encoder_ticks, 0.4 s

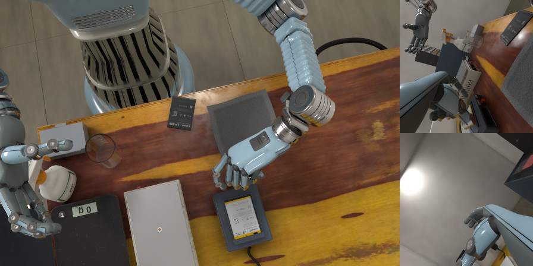R joints -24 143 24 140 -24 -62 -114, 540 -99 363, 35 93 12, 94 -35 -4, 108, tips 16 23 126, 25 155 127, 7 155 127, -11 156 122, -28 156 103. L joints 29 51 2 97 92 -74 -84, 567 229 83, 51 4 -86, -7 100 0, 44, tips 16 -41 129, 16 -134 128, 7 -69 81, -10 -63 71, -21 -61 63. Torso joints 281. Camera 667 110 979, -25 6 -97, 23 97 0
1774,3675,2316,3646,1774,1338,749,108,16,23,126,25,155,127,7,155,127,-11,156,122,-28,156,103,2380,2628,2072,3148,3099,1203,1089,44,16,-41,129,16,-134,128,7,-69,81,-10,-63,71,-21,-61,63,281

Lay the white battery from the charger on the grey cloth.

1775,3675,2315,3647,1775,1338,749,108,16,23,126,25,155,127,7,155,127,-11,156,122,-28,156,103,2310,2616,2099,3288,2914,1340,1531,35,16,-48,128,16,-129,128,7,-69,82,-10,-63,72,-20,-61,63,281
